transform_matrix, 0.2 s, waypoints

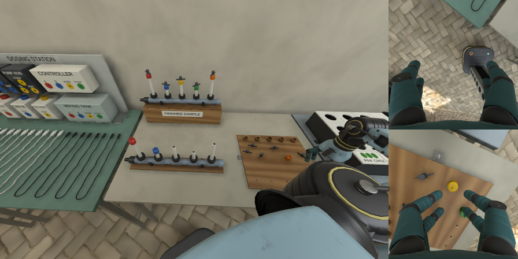R 107 -632 873, 0 0 -100, -98 20 0, 36, tips 18 -26 131, 19 26 131, -19 27 131, -19 -26 131. L 327 375 1069, 0 0 -100, 0 -100 0, 112, tips 19 66 131, 19 -66 131, -19 -66 131, -19 66 131. Base. Head -29 47. Camera 120 -40 1386, 60 -34 -73, -49 -87 0
right matrix: -0.199 -0.980 0.004 0.107 -0.980 0.199 0.000 -0.632 -0.001 -0.004 -1.000 0.873; gripper: 0.036; thumb: 0.018 -0.026 0.131; index: 0.019 0.026 0.131; middle: -0.019 0.027 0.131; ring: -0.019 -0.026 0.131
left matrix: 1.000 0.000 -0.001 0.327 0.000 -1.000 0.001 0.375 -0.001 -0.001 -1.000 1.069; gripper: 0.112; thumb: 0.019 0.066 0.131; index: 0.019 -0.066 0.131; middle: -0.019 -0.066 0.131; ring: -0.019 0.066 0.131
base: 0.000 0.000 0.000
head: -0.512 0.818

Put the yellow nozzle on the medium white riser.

right matrix: -0.190 -0.982 0.008 0.107 -0.982 0.190 0.003 -0.632 -0.005 -0.007 -1.000 0.843; gripper: 0.037; index: 0.019 0.027 0.131
left matrix: 1.000 0.001 0.000 0.327 0.001 -1.000 0.001 0.375 0.000 -0.001 -1.000 1.068
head: -0.498 0.818
